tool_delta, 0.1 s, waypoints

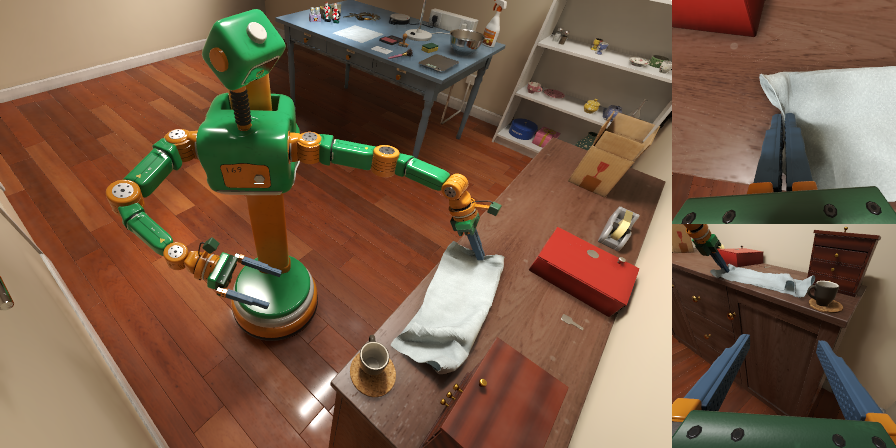R -125 697 446, 95 25 -19, -20 0 -98, 80. L 445 737 600, 49 81 -32, -50 -4 -87, 3. Camera 1554, 3 72 69, 100 -5 0

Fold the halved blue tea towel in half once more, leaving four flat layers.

R504498501501503500500 L503500492496500494497
